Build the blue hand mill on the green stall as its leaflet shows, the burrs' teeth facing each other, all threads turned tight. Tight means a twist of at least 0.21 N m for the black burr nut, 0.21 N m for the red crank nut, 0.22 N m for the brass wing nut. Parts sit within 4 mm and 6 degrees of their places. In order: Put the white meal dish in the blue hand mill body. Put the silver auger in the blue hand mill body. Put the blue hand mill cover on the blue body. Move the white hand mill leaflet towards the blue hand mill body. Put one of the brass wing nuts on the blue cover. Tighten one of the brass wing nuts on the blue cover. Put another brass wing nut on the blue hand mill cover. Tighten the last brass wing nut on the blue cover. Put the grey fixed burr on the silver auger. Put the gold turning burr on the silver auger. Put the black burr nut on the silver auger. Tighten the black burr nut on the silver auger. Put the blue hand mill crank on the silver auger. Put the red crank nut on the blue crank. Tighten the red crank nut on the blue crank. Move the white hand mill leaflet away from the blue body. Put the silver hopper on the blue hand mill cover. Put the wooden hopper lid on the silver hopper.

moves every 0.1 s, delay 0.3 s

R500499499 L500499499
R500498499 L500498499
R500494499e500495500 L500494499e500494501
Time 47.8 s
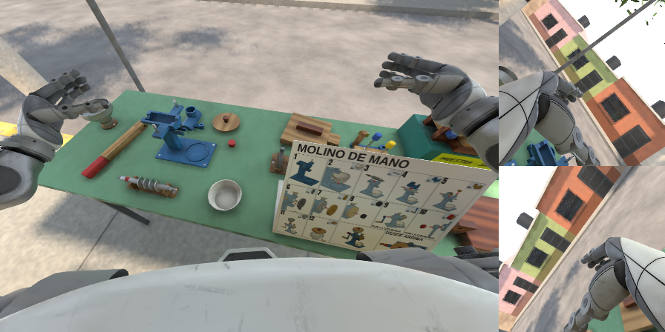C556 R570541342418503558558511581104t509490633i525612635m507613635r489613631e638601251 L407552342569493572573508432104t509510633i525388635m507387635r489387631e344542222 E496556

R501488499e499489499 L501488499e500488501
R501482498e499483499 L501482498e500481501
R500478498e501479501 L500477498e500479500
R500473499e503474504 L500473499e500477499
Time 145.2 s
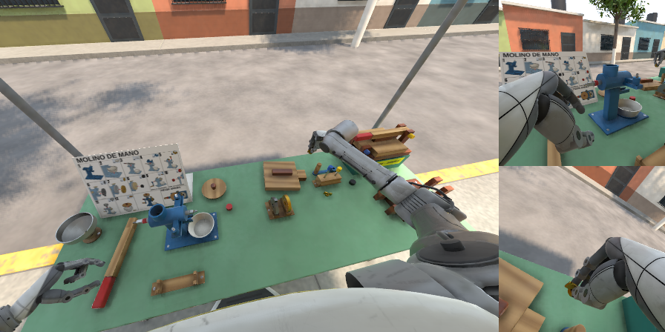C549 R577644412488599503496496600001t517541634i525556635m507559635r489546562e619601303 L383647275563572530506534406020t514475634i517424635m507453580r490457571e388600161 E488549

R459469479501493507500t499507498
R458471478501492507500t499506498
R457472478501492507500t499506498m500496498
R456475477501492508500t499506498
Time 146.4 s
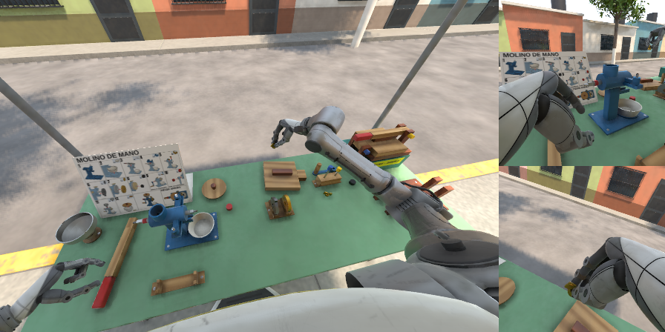C549 R522612384459591500467485593001t517541634i526556635m507559635r489546562e611606307 L383647275563572530506534406020t514475634i517424635m507453580r490457571e388600161 E488549

R450496475504481495500t499507498m500497499
R450498476504480493500t499507498
R450501475505481493500t499507498
R451502475505481494500t499507498
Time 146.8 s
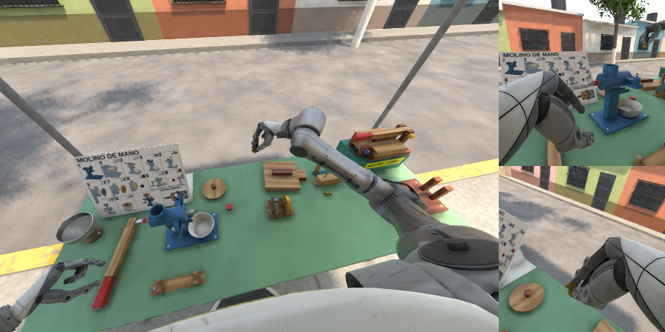C549 R498609373463593495443481580000t517541634i525556635m506558635r489546562e601606316 L383647275563572530506534406020t514475634i517424635m507453580r490457571e388600161 E488549

R451504475504481494500t499507498
R451505475504481494500t499507498
R451507475504481494500t499507498
R452508475505481494500t499507498
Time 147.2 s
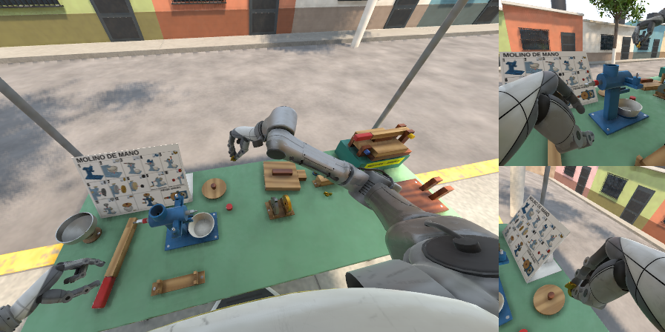C549 R477611362475596493421484559000t517541634i525556635m507559635r489546562e587603327 L383647275563572530506534406020t514475634i517424635m507453580r490457571e388600161 E488549

R452509475505481494500t498506498
R452510475504481495500t498506498 L501499499
R452511475504482495500t498506498
R453512475505482494500t498507498
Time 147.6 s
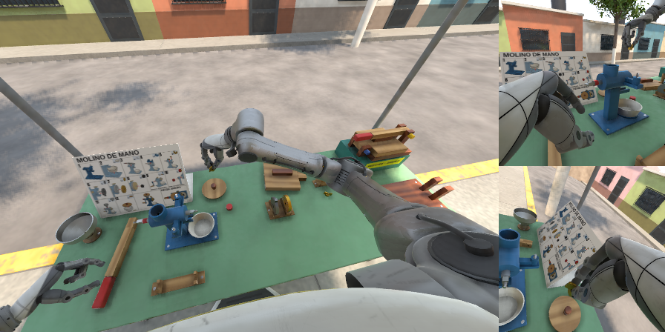C549 R459614353485599494408488538000t517541634i525556635m507559635r489546562e569600335 L383647275563572530506534406020t514475634i517424635m507453580r490457571e389600161 E488549

R455513476505483495500t498507498
R459515478504484496500t498507498
R470517484503488497500t498506498
R487518492t498506498
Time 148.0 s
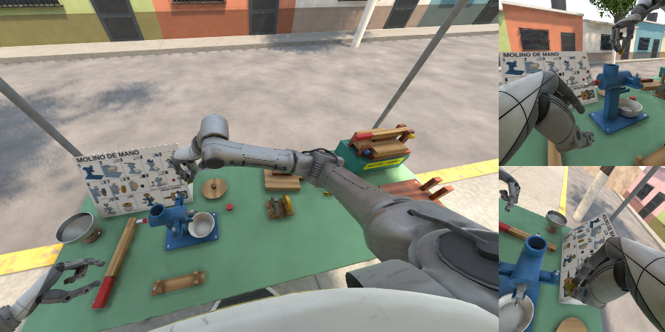C549 R439619343496600497401496511000t517541634i525556635m507559635r489546562e548595338 L383647275563572530506534406020t514475634i517424635m507453580r490457571e389600161 E488549

R498514498t498506498
R502507500t498505498i500498499
Rt498504499r500500501
Rt498504499
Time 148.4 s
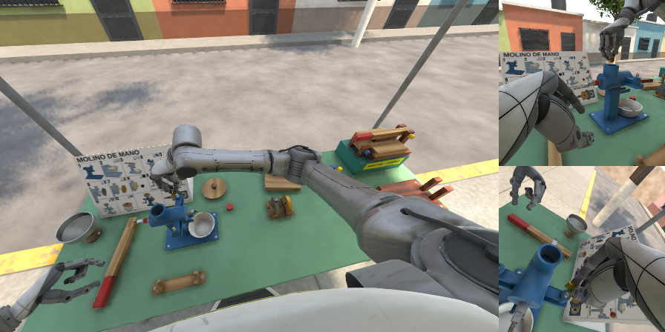C549 R429627338500600500400500497000t517541634i525556635m507559635r489546562e541595337 L384647275563572530506534406020t514475634i517424635m507453580r490457571e389600161 E488549

Rt498505499m500498499r500499502
Rt498505498i499499500
R499499500500500499500t498505498
R499500501t498504499
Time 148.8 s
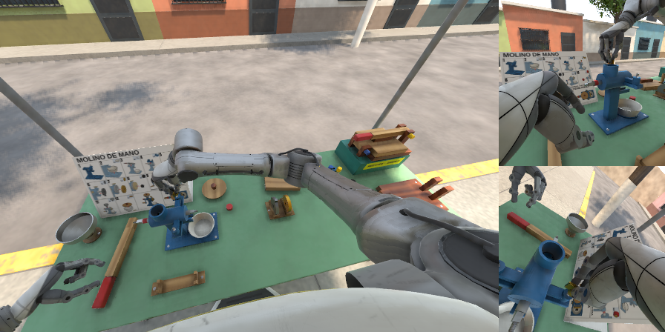C549 R429628338500600500400500497001t517540634i526556635m507558635r489546563e540595337 L383647275563572530506534406020t514475634i517424635m507453580r490457571e389600161 E488549

R500502500t498504499
R501503499t498504499
R501504499t498504498i500498499
R501504499t498504498
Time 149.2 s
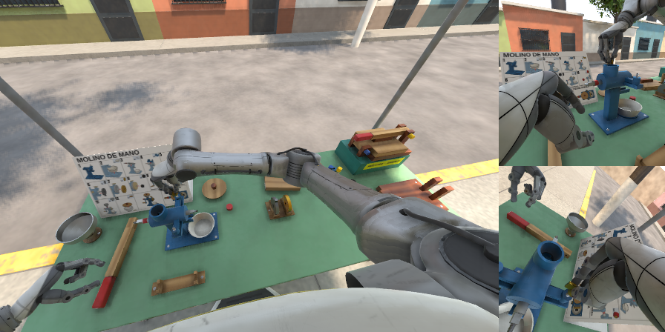C549 R428629338501600500400501497001t517541634i525557636m507559635r489545564e539595337 L383647275563572530506534406020t514475634i517424635m507453580r490457571e389600161 E488549

R501505499t498504499
R501504499t498505499
R501504499t498505499
R501503499t498505499
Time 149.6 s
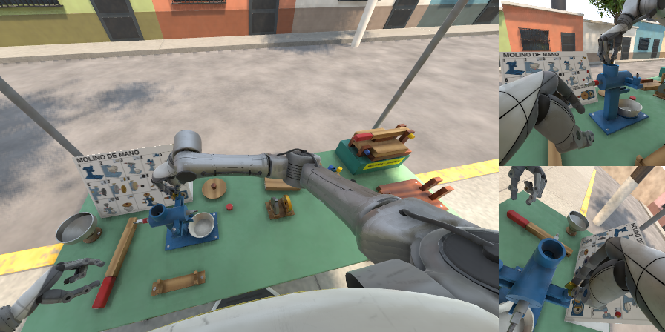C549 R428631338501600500400501497001t517540634i526556635m507558635r489545564e539596336 L383647275563572530506534406020t514475634i517424635m507453580r490457571e389600161 E488549

Rt498505498
Rt498507498m500498499
Rt498507498m500497499r500500499
Rt498507498r500501499
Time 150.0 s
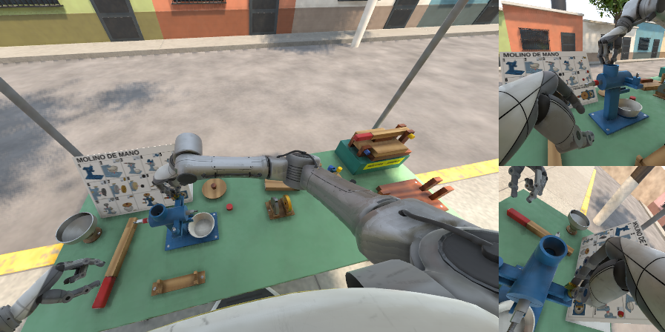C549 R428633338500600500400500497001t517540634i526556635m507558635r489545564e539597336 L383647275563572530506534406020t514475634i517424635m507453580r490457571e389600161 E488549

Rt499504499i500499500m500499499r500500499
Rt500500499i500500501m500500499r500500501
Rt500499500i500501500m500501500
Rt500499500m500501500
Rt500499500i500502499m500502500
Rt500498500i500502500m500502500
Rt499494500i500506500m500506500
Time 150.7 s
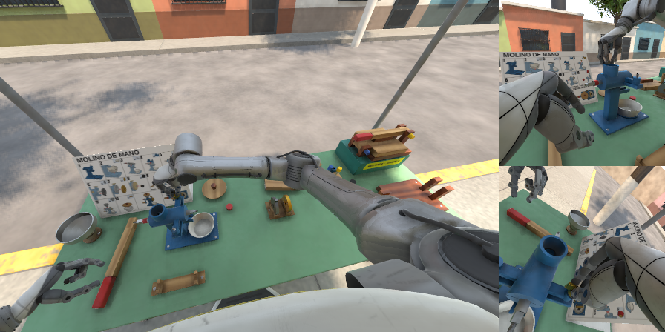C549 R428633338501600500400501497002t517539634i526556635m507558635r489545564e539597336 L383647275563572530506534406020t514475634i517424635m507453580r490457571e389600161 E488549

Rt498490500i500511501m500509501r500499503
Rt498486500i500513501m500511501r500499505
Rt497484499i500513500m500511500r500499505
Rt498489500i500512500m500511500r500499504
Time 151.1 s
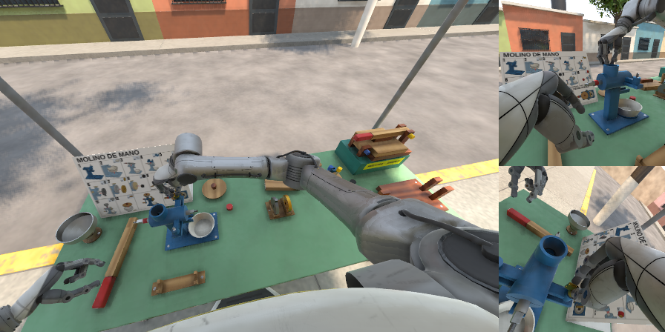C549 R428633338501600500400501497013t516535634i526562635m507565635r489545565e539597336 L383647275563572530506534406020t514475634i517424635m507453580r490457571e389600161 E488549

Rt499492500i500512500m500511500
Ri500509500m500508500
Rt500499500
Rm500502500
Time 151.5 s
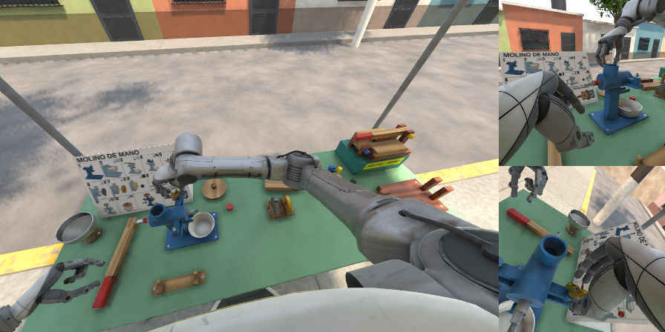C549 R428633338501600500400501497041t514520634i526577635m507577635r489543570e539597336 L383647275563572530506534406020t514475634i517424635m507453580r490457571e389600161 E488549

hold
R501496499
R502491499
R502488500500503500500
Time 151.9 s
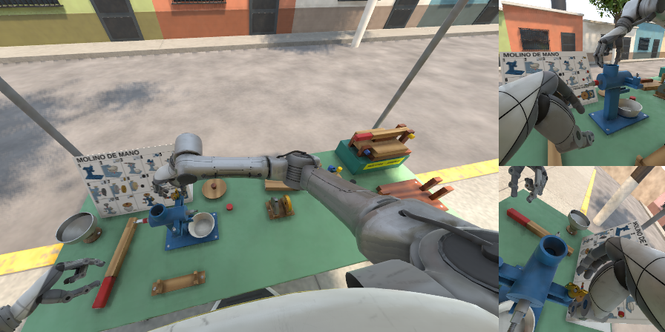C549 R428633338501600500400501497050t513518634i526584635m507584635r489543571e539597336 L383647275563572530506534406020t514475634i517424635m507453580r490457571e389600161 E488549

R501488501501508501500
R501491502501515502500
R502495503502521503500
R503498503502524503500
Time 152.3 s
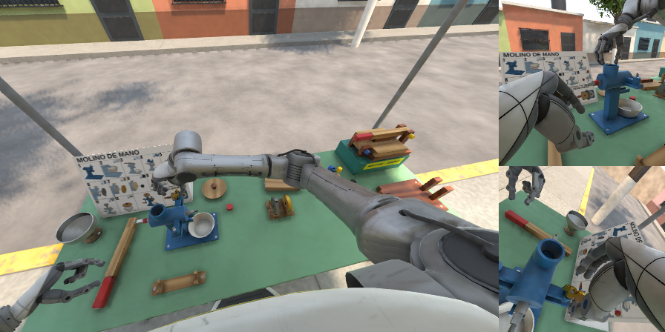C549 R428628339500600501400500505050t513518634i526584635m507584635r489543571e539596336 L383647275563572530506534406020t514475634i517424635m507453580r490457571e389600161 E488549

R502499503502525503500
R502499503502525503500
R502499503502526503500
R502499503503526503500
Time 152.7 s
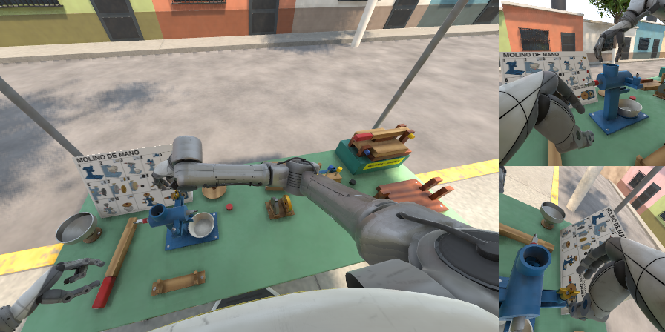C549 R428628340496600503406496535050t513518634i526584635m507584635r489543571e539603331 L383647275563572530506534406020t514475634i517424635m507453580r490457571e389600161 E488549

R502499503503525503500
R502499503503525503500
R502498503502526503500
R501499502502520502500
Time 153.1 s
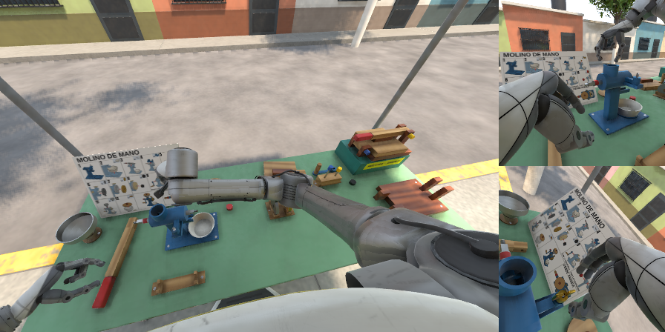C549 R429627343493599508429489570050t513518634i526584635m507584635r489543571e534610325 L383647275563572530506534406020t514475634i517424635m507453580r490457571e389600161 E488549

R501499500502510501500
hold
hold
hold
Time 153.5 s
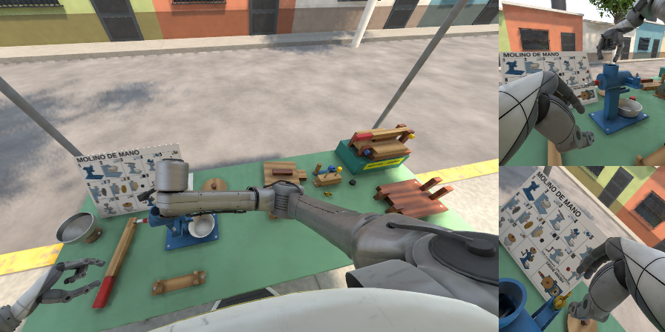C549 R429627344492599512447486584050t513518634i526584635m507584635r489543571e529614319 L383647275563572530506534406020t514475634i517424635m507453580r490457571e389600161 E488549

hold
hold
hold
R502499499
hold
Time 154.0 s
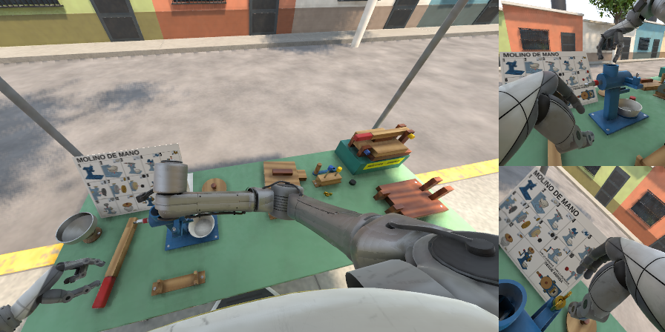C549 R429627344493599512447486584050t513518634i526584635m507584635r489543571e529614319 L383647275563572530506534406020t514475634i517424635m507453580r490457571e389600161 E488549

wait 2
R501504499
R501509499
R501511498
R501509498e501501500
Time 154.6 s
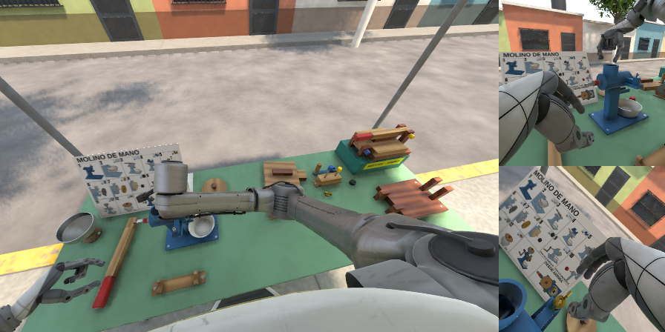C549 R429628344493599512447486584050t513518634i526584635m507584635r489543571e529614319 L383647275563572530506534406020t514475634i517424635m507453580r490457571e389600161 E488549

R500505495
R498501492
R493499490
R489499492
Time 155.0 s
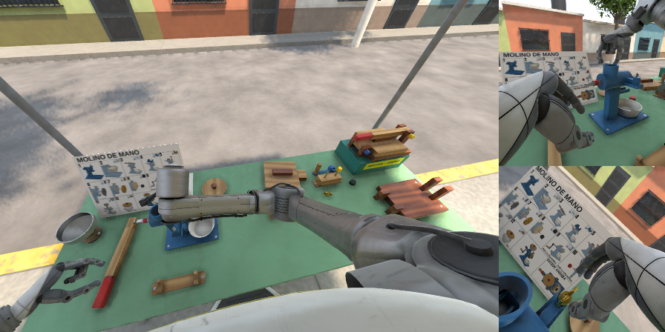C549 R428632342493599512447486584050t513518634i526584635m507584635r489543571e530615318 L383647275563572530506534406020t514475634i517424635m507453580r490457571e389600161 E488549

R486499497
R485499501e487487506
R487499507e491481514
R492499512t501503500e495484513
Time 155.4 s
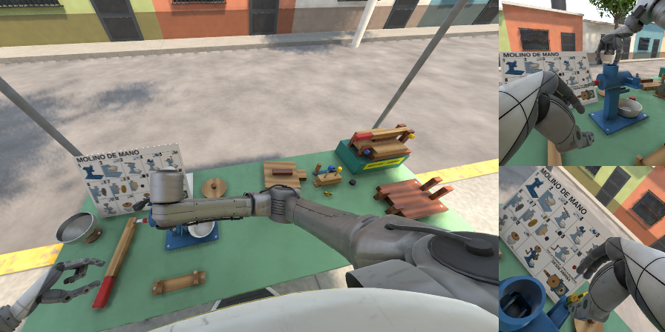C549 R424632340493599512447486584051t513516634i526584635m507584635r489543571e525615317 L383647275563572530506534406020t514475634i517424635m507453580r490457571e389600161 E488549

R498499515t501505500
R503499516t501506500
R511499516t501508500
R517499514t501507500
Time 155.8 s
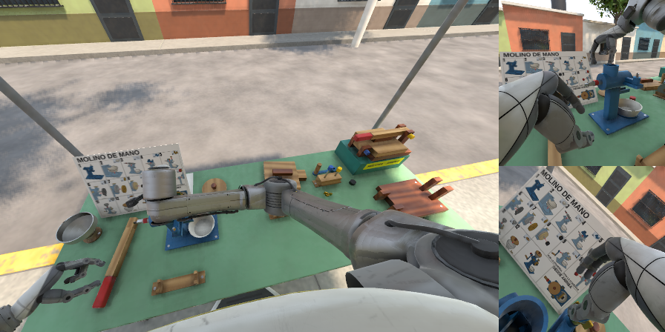C549 R420632344493599512447486584055t512513634i526584635m507584635r489543571e523609321 L383647275563572530506534406020t514475634i517424635m507453580r490457571e389600162 E488549

R519499506t501503500
R519500499t500499500
R516500491t499496500
R512500487t499494500
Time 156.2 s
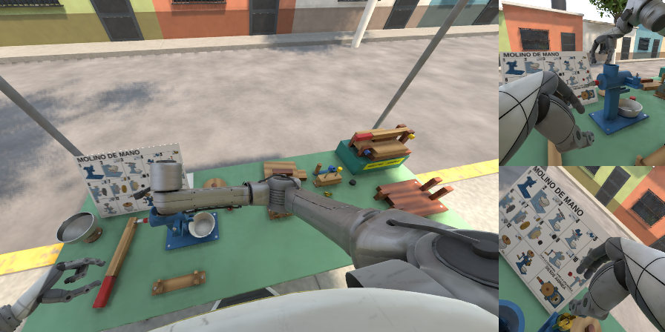C549 R425632349493599512447486584044t514524634i526584635m507584635r489543571e528609323 L384647275563572530506534406020t514475634i517424635m507453580r490457571e389600161 E488549

R506499484t499492500
R501500483t499492500
R494500484t499493500e491500497
R489499487t499494501
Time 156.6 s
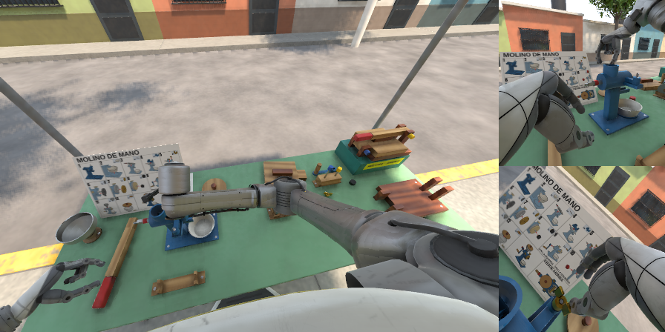C549 R429632345492599512447486584045t514522634i526584635m507584635r489543571e531612322 L383647275563572530506534406020t514475634i517424635m507453580r490457571e389600161 E488549

R486499493
R485499498
R486499505t500502500
R489499510t501504500
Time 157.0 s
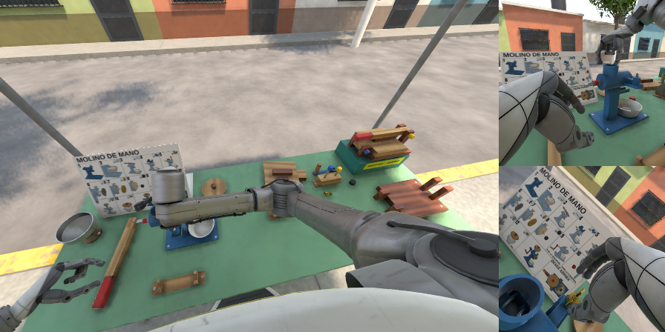C549 R424632340493599512447486584055t512512634i526584635m507584635r489543571e527612320 L383647275563572530506534406020t514475634i517424635m507453580r490457571e389600161 E488549

R495499514t501506500
R501499516t501508499
R508499516t502509499
R515499516t502512499
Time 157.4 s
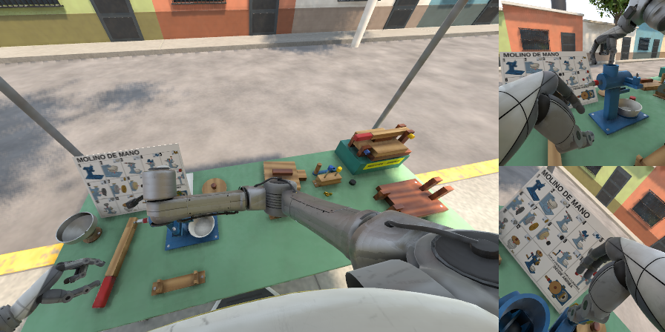C549 R420632344493599511447486584058t512510634i526584635m507584635r489543571e523610321 L383647275563572530506534406020t514475634i517424635m507453580r490457571e389600162 E488549

R521499512t501508499e516499508
R520499504t500503500e515501506
R518500495t500498501e513504502
R514500488t499495501
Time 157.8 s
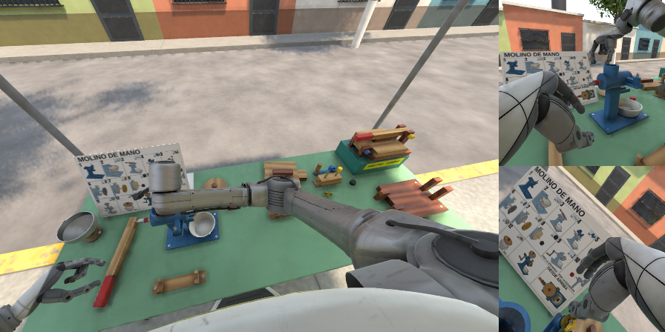C549 R425632349492599512448486584043t514524633i526584635m507584635r489543571e527609323 L384647275563572530506534406020t514475634i517424635m507453580r490457571e389600161 E488549

R508500484t499493501
R503500483t499492501
R497500484t498491501
R492500486t499492500
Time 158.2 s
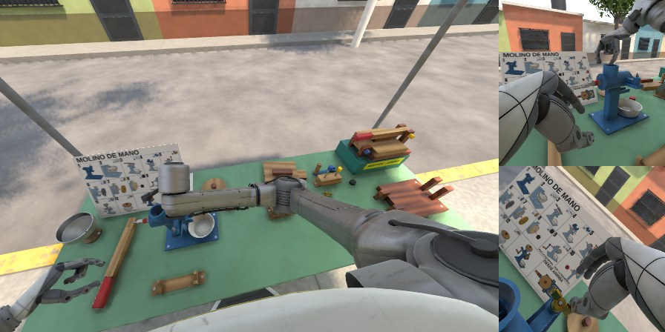C549 R429632345492599512447486584044t514524634i526584635m507584635r489543571e531612322 L383647275563572530506534406020t514475634i517424635m507453580r490457571e389600161 E488549

R487499490t499494500
R485499495
R485499501
R488499508t500502500
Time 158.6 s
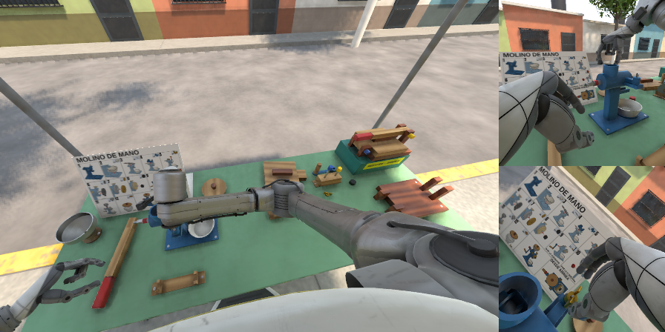C549 R426632340493599512447486584053t513514634i526584635m507584635r489543571e528612320 L383647275563572530506534406020t514475634i517424635m507453580r490457571e389600161 E488549

R492498513t501505500
R498499515t501507500e498492506
R504499515t501509500
R512499516t502511500
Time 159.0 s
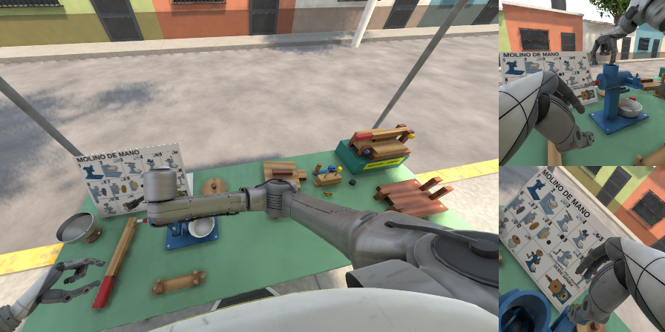C549 R420632343493599512447486584057t512510634i526584635m507584635r489543571e523610320 L383647275563572530506534406020t514475634i517424635m507453580r490457571e389600162 E488549

R519500516t502513499
R523500511t501508499
R521500500t500502500
R516499491t499497500
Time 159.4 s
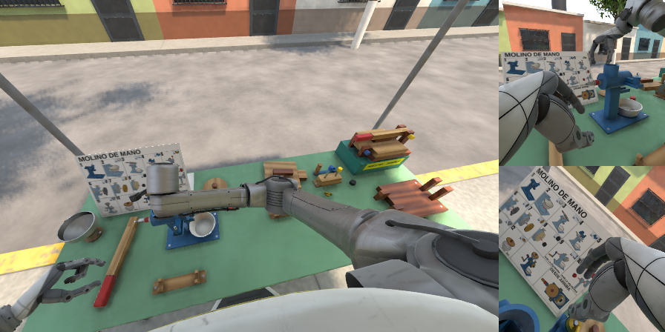C549 R423632349492599512448486584047t514521634i526584635m507584635r489543571e527610323 L384647276563572530506535406020t514475634i517424635m507453580r490457571e390600162 E488549

R510499485t499494501
R505500483t499493501
R499500483t499492501
R495500484t499491500
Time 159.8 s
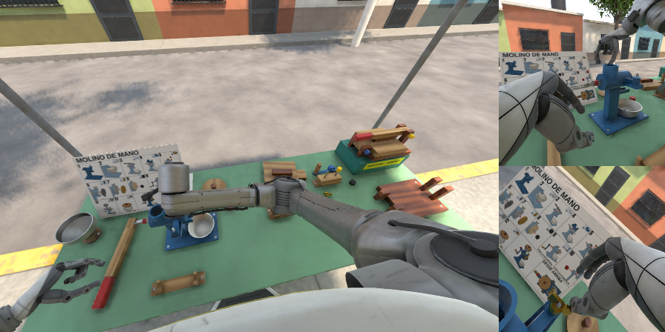C549 R429632345492599512447486584043t514525633i526584635m507584635r489543571e531612322 L383647275563572530506534406020t514475634i517424635m507453580r490457571e389600161 E488549

R492499488t499493500e489498498
R491499493t499495500
R491499497
R491499499t500501500
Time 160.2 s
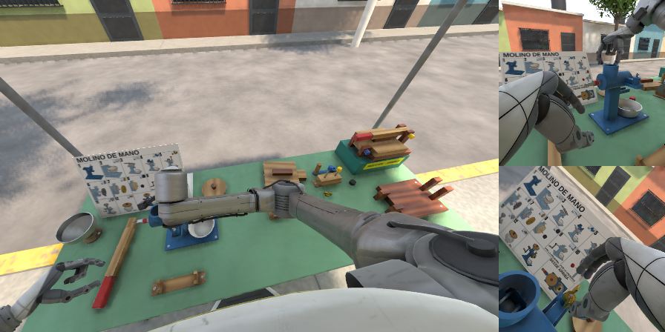C549 R427633340493599512447486584052t513516634i526584635m507584635r489543571e529613320 L383647275563572530506534406020t514475634i517424635m507453580r490457571e389600161 E488549

R492499503
R493499505t501504500
R495499507t501506500
R496499507t501509500
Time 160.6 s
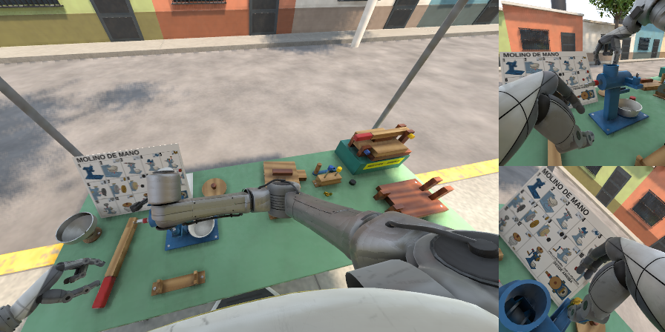C549 R423633341493599512447486584056t512512634i526584635m507584635r489543571e525612320 L383647275563572530506534406020t514475634i517424635m507453580r490457571e389600161 E488549

R497499507t502512500
R498499508t503516500
R498500508t503519499
R499500507t504523499
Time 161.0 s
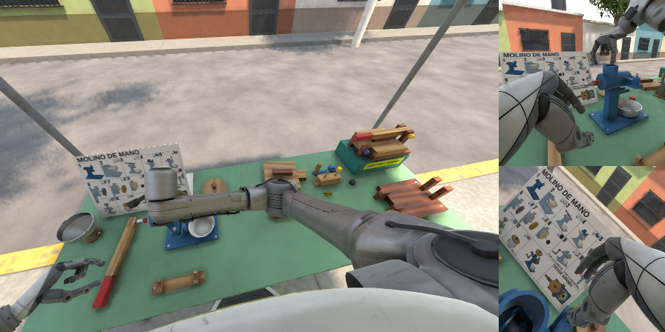C549 R421632343493599512447486584062t511506634i526584635m507584635r489543571e523610321 L383647275563572530506535406020t514475634i517424635m507453580r490457571e389600162 E488549

R500500507t504527499
Rt505530498
R500500506t506533497
Rt506535497
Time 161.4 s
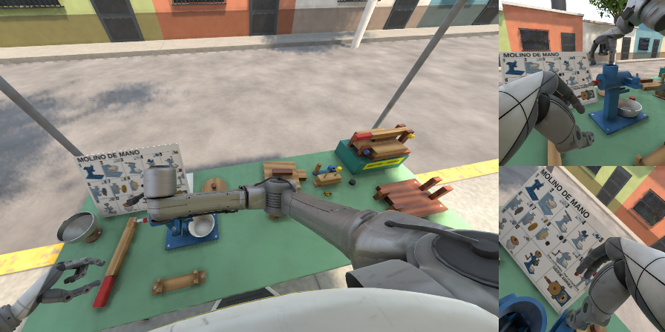C549 R420632344493599511447487584064t511503634i526584635m507584635r489543571e523610321 L383647276563572530506535406020t514475634i517424635m507453580r490457571e388600162 E488549

Rt506537496
Rt507539495
Rt507541494
Rt508542493
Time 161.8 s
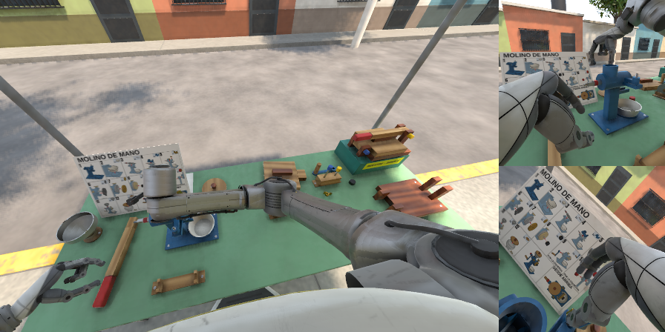C549 R420632344493599511447487584063t511505634i526584635m507584635r489543571e522610322 L383647276563572530506535406020t514475634i517424635m507453580r490457571e388600163 E488549

Rt508542493
hold
Rt507541492
hold
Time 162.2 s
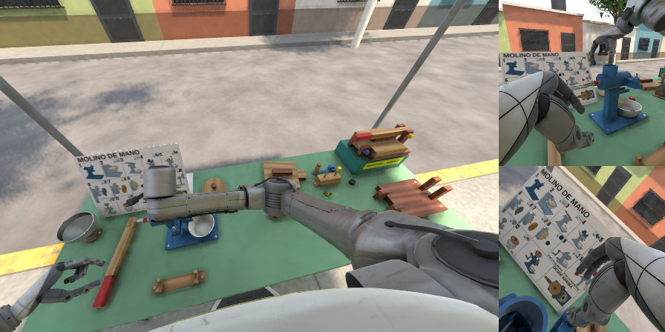C548 R420633344493599511447487584060t512508634i526584635m507584635r489543571e522610322 L383647276563572530506535406020t514475634i517424635m507453580r490457571e388600163 E488549

hold
Rt507541492
hold
R502499504
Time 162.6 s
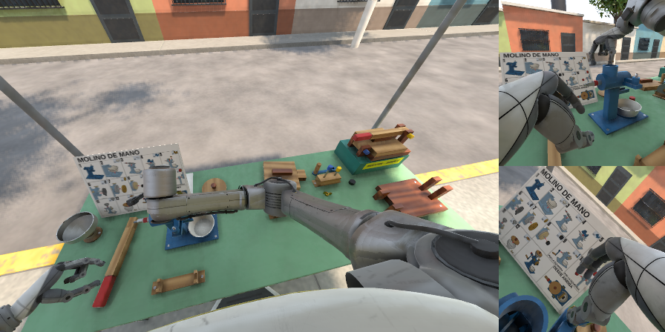C548 R420633344493599511447487584059t512509634i526584635m507584635r489543571e522610322 L383647276563572530506535406020t514475634i517424635m507453580r490457571e388600163 E488549

R505498497
R506493494
R506485493e500496504
R504478496500500500500t505528492
R502476499t504522494
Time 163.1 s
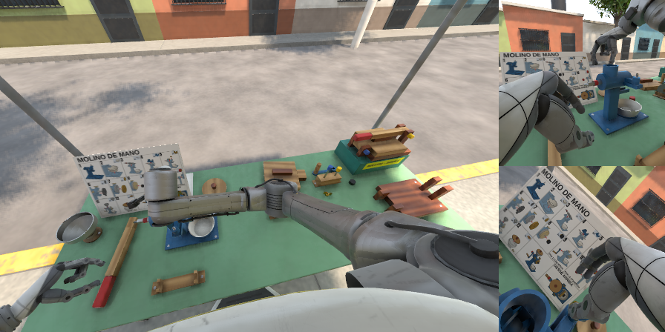C549 R422632341493599512447486584048t514520634i526584635m507584635r489543571e524611320 L383647276563572530506535406020t514475634i517424635m507453580r490457571e388600162 E488549

R501484499t497485504
R502491498t495474507
Rt495475506
hold
